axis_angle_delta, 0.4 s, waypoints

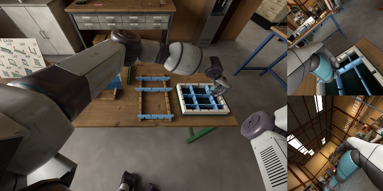R 513 -532 1574, 75 -64 15, -66 -69 30, 119, tips 21 -14 152, 30 130 154, 6 130 155. L 765 -233 845, 6 -1 -100, -43 90 -4, 9, tips 22 -42 153, 33 -72 154, 10 -71 155. Base. Head 24 55. Camera 185 28 1426, 53 23 -82, 41 -91 0

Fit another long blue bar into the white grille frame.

right position: -0.1 0.1 0.1
left position: -2.4 10.4 1.4; rotation: 0.25 -0.28 0.93 25.4; gripper: 2.2; thumb: 0.0 0.6 0.0; index: 0.0 -0.8 0.0; middle: 0.0 -0.8 -0.1
base: 0.0 0.0 0.0
